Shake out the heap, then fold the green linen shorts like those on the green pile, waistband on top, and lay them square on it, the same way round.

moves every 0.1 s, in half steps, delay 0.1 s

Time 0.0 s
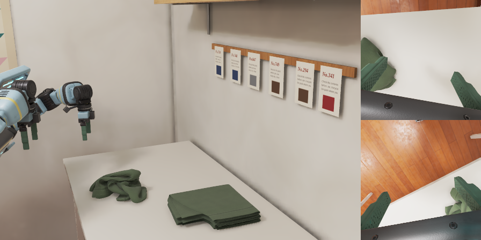C515 R351625641500600500494500600110e332602573 L382649739500600500494500600110e326612789

hold
B504499503
B513496511
B526492521
B539488530
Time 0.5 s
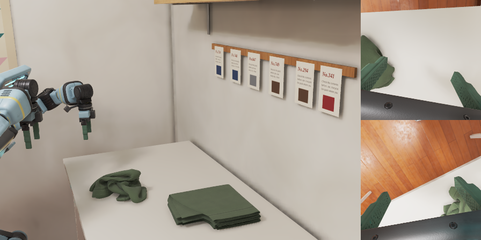C515 R355625642501600500492500600110e335602574 L384649741500600500492500600110e327612790

B549486537
B555484542
B559483546
B559484546
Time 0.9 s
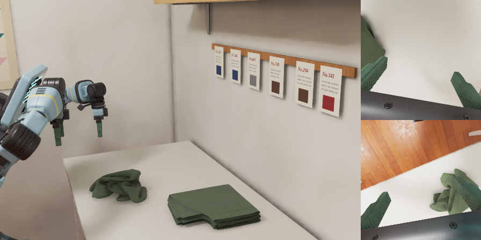C515 R381625650500600501480500598110e367602579 L398649752500600500481500598110e335612793

B555485543
B548487537
B538489530
B527492522
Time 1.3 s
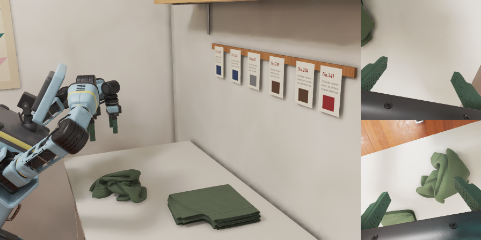C515 R408625663500600500468500595110e403602591 L412649766500600500469500595110e343612799

B514495512
hold
hold
hold
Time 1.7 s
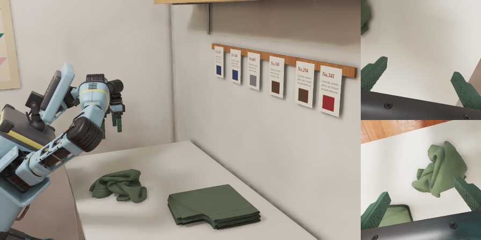C515 R413625666500600500465500594110e415602596 L414649769500600500466500594110e346612801

hold
hold
hold
hold
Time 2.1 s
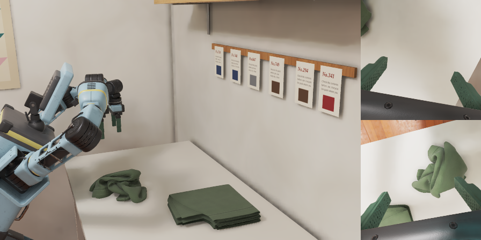C515 R413625666500600501465500594110e414602595 L414649769500600500466500594110e346612801

R515498492502502499500 L491498484500502500500
R534496481500504497500 L482496465500506503500
R553494469502506496500 L474494446498510504500
R565492464500506494500 L466492434500514506500
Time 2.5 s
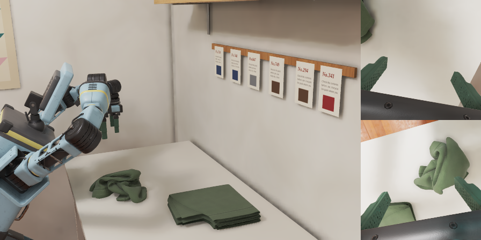C515 R418625663502600501467500594110e414603594 L411649764499600500469500595110e346612800

R570490462500508494500e497510479 L462492427500514506500
R572490461502508493500e493504477 L461492425498514504500
R572490461502508493500e490500480 L461492425498514504500
R570490462502508493500e491498484 L462490427500514506500e513478475
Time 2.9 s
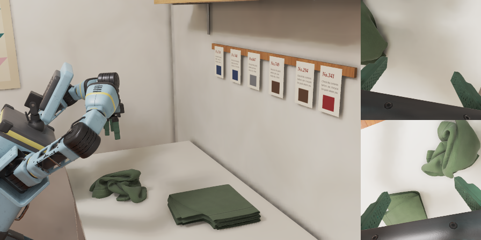C515 R434622655506600502472500596110e414606589 L403647748495600500479499598110e348609798

R570490462502508493500e495500488 L462492427498514507500e516478473
R572490461501508492500e496500493 L464492425498514507500e517480471
R572492461501508492500e499502496 L462492427498514507500e523488469
R570490462502506493500e500502500 L461490425498514504500e533502471
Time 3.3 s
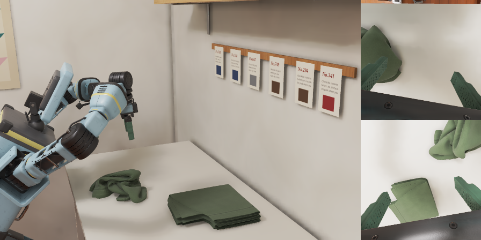C515 R449620646511599502478500598110e413606587 L395645732491600500490499599110e351604792

R570490462502508493500 L461492425498514504500
R569492463500508494500 L464492428498514507500
R556492470500506494500 L471494443498510504500
R540494478500504494500 L480496459498508501500
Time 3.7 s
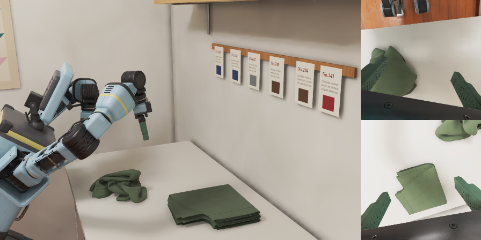C515 R465618638515599503484500599110e413606588 L386643716487599501500499600110e358603784

R520496490 L487498479500504503500
hold
hold
hold
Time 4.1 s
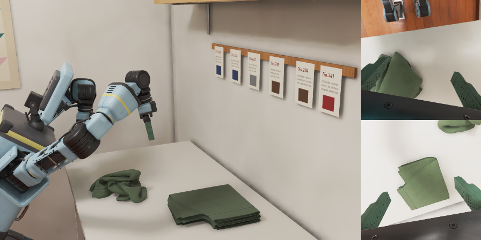C515 R469618636517598502485500599110e414606589 L384643712486599501502499600110e360602780

R500500500
hold
R497506503501504502500 L501500504499502498500
R491514508503510503500 L498500513499504498500
R484526512501516504493 L494500521499506498500
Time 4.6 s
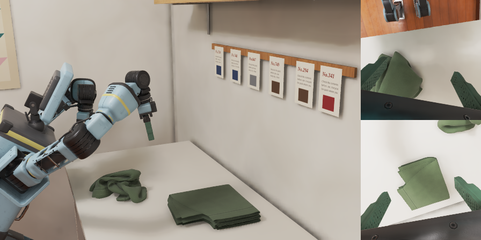C515 R468618636517598503486500599110e414606588 L384643712486599500503500600110e359602781

R478536517502524506500 L492500531500508497500
R473542521504528507492 L491500535500510497500
R470544521505530509500 L492500536499510498500
R472544519505530509495e498510486 L490500538499510498500
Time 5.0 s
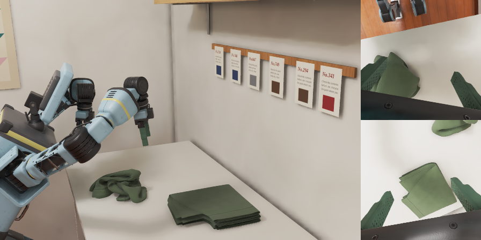C515 R464625640513599502503497600099e414609586 L383643718488599501509500600110e356604786

R473544521505528509500 L490500538500512497500
R472542522505528509495 L490500538499512496500e474506528
R472542522505530509500 L492500536499510496500
R472542522504530507496 L492500536500510497500
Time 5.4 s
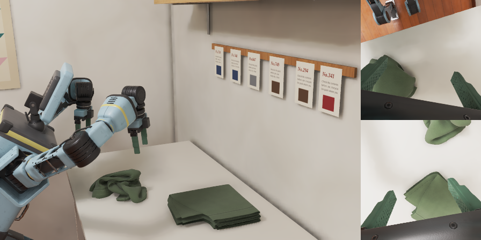C515 R458635644508600504525495597089e415612583 L381643726491600501517501598110e351607793

R473544521504528507500 L492500536500510497500
R473544521505528509495 L490502538500510497500
R472542519507530508500 L490500538499510498500
R470542521507530508496 L492500536499510498500
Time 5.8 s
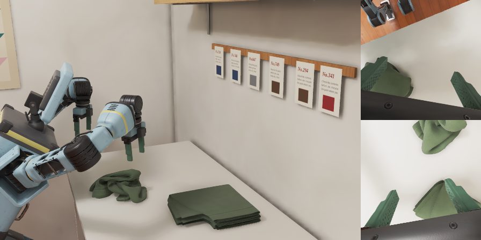C515 R451645649503600506546494588080e415615581 L379643735493600501525501597110e346610799

R472544522505528509500 L491500535500510497500
R474544522504530507495 L491500535500510497500
R474544522504530507500 L492500536500512497500
R472542522505528509495 L490500538500512497500
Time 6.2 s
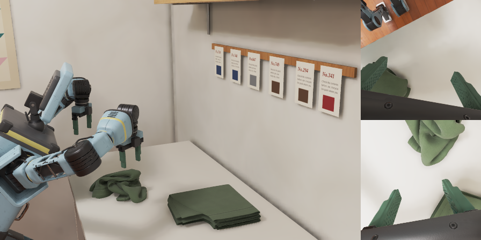C515 R445654654499600509565494575071e416619580 L377643742495600501532501595110e341613804

R472542522505528509500 L490500538499510496500e466512522
R473542521504530507496e507526496 L490500538499510496500
R473542521504530507500e506522498 L492500536500510497500
R474544522505528509495e503518495 L492500536499510498500
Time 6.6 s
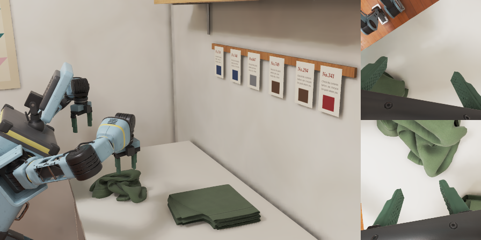C515 R439664659495599513581496559062e417623579 L375643751498600500541501591110e334616809

R474542522507528508500 L492500536499510498500
R477536520505526506500 L491500532500510497500
R481530514502520506500 L494502524500508497500
R488518508501512504500 L496500514
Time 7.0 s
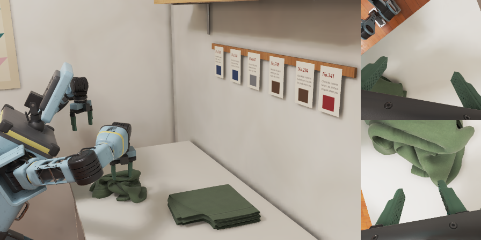C515 R433673663493598519592499540057e418627578 L373643759500600500548500588110e328620813

R495508504 L498500507
R498502501500502500497
R500500500500500500497
hold
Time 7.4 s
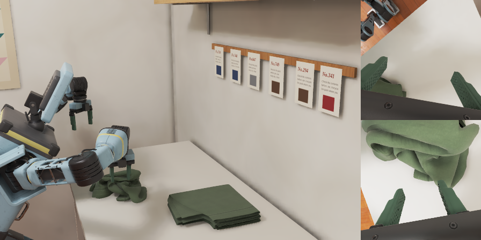C515 R432675664492598519594500535055e418627579 L373643761500600499549500587110e326621814

hold
hold
R499510493503508500500
R495522486504518499495
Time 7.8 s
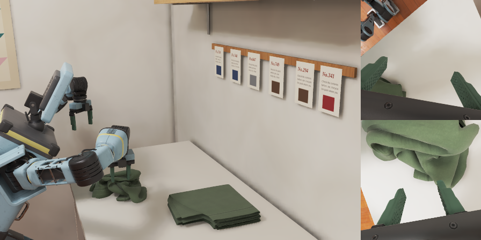C515 R432675664492598520594500534054e418627579 L373643761500600500549500587110e326621814

R493536483506526500500
R492542485506528500500
R495546488504524502500
R495548494503518500500e492514485
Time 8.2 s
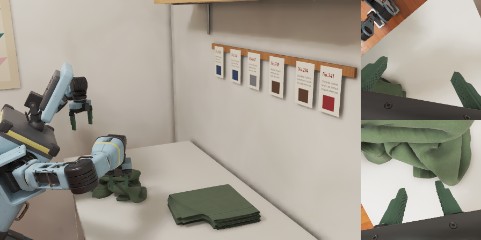C515 R430683661496597525599500516049e415632572 L373643760500600500549500587110e326621814

R495548504502510499500
R498544513 L500500500
R497536518
R497526518
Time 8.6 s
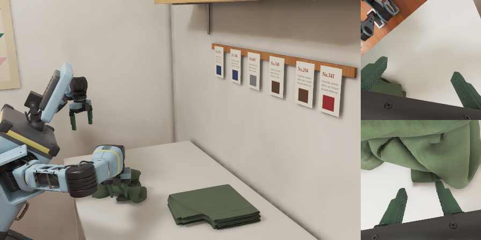C515 R429693662498597526600499510049e415635572 L373643760500600500549500587110e326621814

R499514511
R500504503
hold
hold
hold
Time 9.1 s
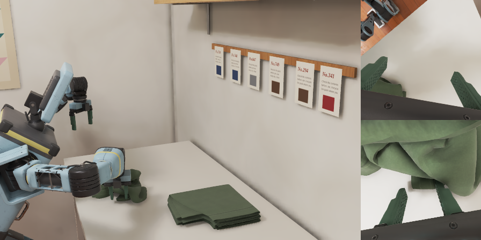C515 R429696664498597526599499510049e417636574 L373643760500600500549500587110e327621814

R498502504
R499506508
R498508510
R499506508500500503500
R499506508
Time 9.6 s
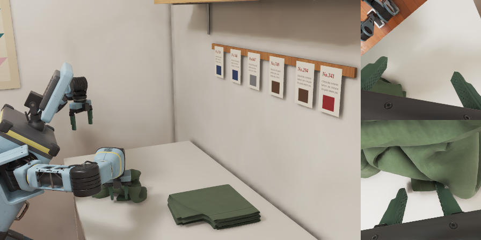C515 R429697666498597526599499510049e418636575 L373643760500600500549500587110e327621814

R499508508
R498510507
R500510506
R498510504
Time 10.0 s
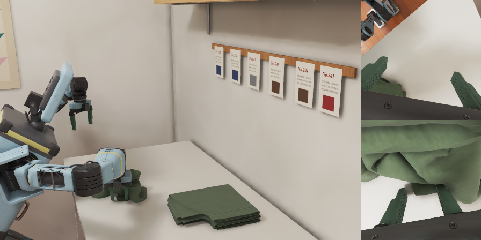C515 R429699667497597526599500510049e419637577 L373643760500600500549500587110e327621814

R498512501
R500500500500500500497
R499498498498500501497
hold
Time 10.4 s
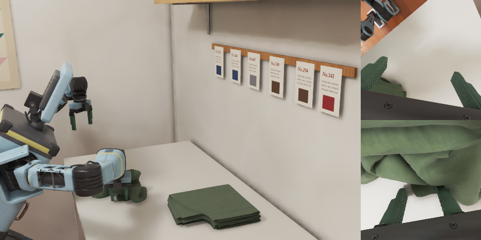C515 R429699668498597526600500510048e419637577 L373643760500600500549500587110e327621814

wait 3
R500502500
hold
R500504500
hold
R500504500500500500494
hold
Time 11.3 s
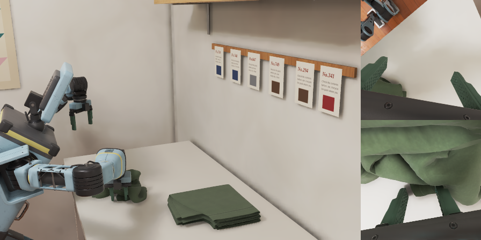C515 R428699668498597526600500510046e419637577 L373643760500600500549500587110e327621814

hold
hold
R497504500500500503493
hold
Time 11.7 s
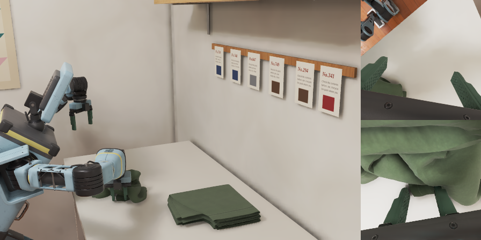C515 R429699668498597526600499510040e419637577 L373643760500600500549500587110e327621814

R500504500498500501493
hold
hold
R499504498501500502500
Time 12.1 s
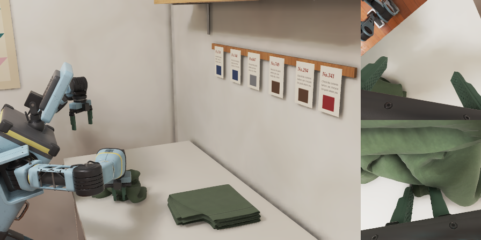C515 R429699668498597525600500510027e419637578 L373643760500600500549500587110e327621814

R499504498501500502493
hold
R498504501
hold
R498504501498500501493
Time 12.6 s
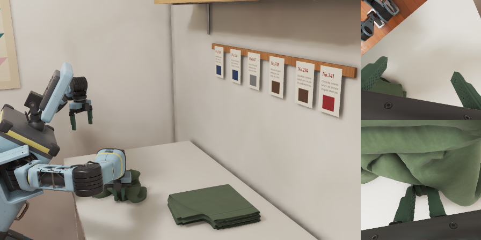C515 R429699668497596526600500510021e419637577 L373643760500600500549500587110e327621814

hold
hold
hold
R499504498500500500494
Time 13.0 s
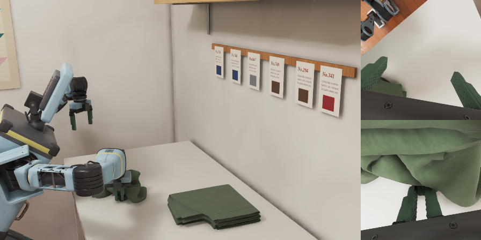C515 R428699668497597526600500510014e419637577 L373643760500600500549500587110e327621814

hold
R500504500
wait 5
R500506500
R500504500
hold
hold
hold
hold
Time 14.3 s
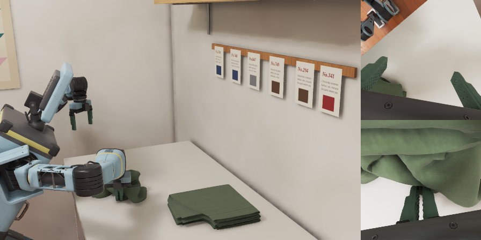C515 R428699668498597526600500510008e419637577 L373643760500600500549500587110e327621814

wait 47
R502496490
R501486480
R502472475501500502495
R500462473
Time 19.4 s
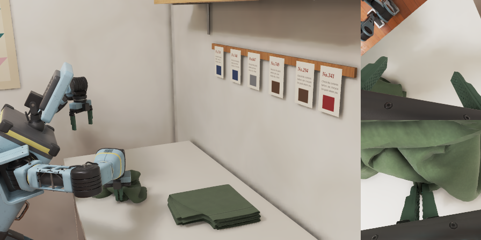C515 R429697665497597526600500510006e418637575 L373643760500600500549500587110e327621814

R500454479
R498450489
R498448494
R499448496
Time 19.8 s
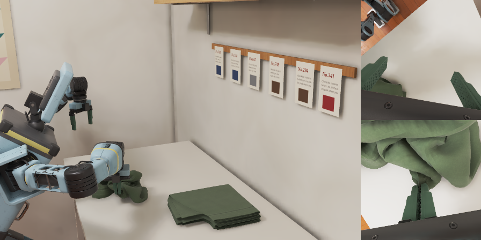C515 R428687661497596526600500510003e415635571 L373643760500600500549500587110e326621814

R499456496e496480501
R499466498e497482503
Re498490501
R500496500
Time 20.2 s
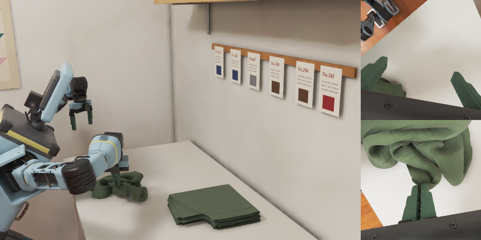C515 R428678660497597526600501510003e414631571 L373643760500600500549500587110e327621814

hold
hold
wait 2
R500492500e503506500 L500494500e507502499
R500482500e504510502 L499482498e513502499
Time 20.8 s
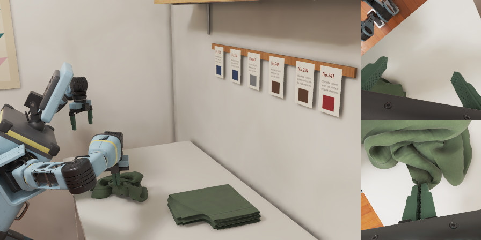C515 R428678660497597526600501510003e414630571 L373643760500600500549500587110e326621814

R500472500e505504503 L499470498e514494498
R500460500499500498500e504498505 L500460500e510478496
R500450500e502488506 L498452501502500499500e502462496
R500450500e501480504 L498452501e496456495
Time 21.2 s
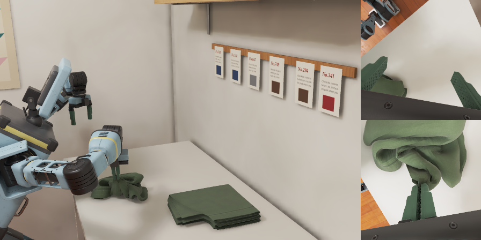C515 R428670660498597526600500509003e415631571 L373635760501600500549500587110e329619813

R500456500e500478503 L500456500e496458495
R500464500e500480503 L500464500e496462495
R500466500e500480503 L500466500e496466498
R500462500e500476503 L500462500e496462498
